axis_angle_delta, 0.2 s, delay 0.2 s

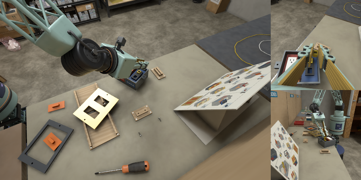R 931 -401 125, 74 28 -61, 35 -94 -1, 17. Base. Camera 689 -809 570, 25 52 -82, 89 -45 -1

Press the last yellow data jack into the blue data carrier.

position: -5.1 -1.0 -1.8; rotation: 0.26 -0.78 0.56 11.0; gripper: 0.0
base: 0.0 0.0 0.0
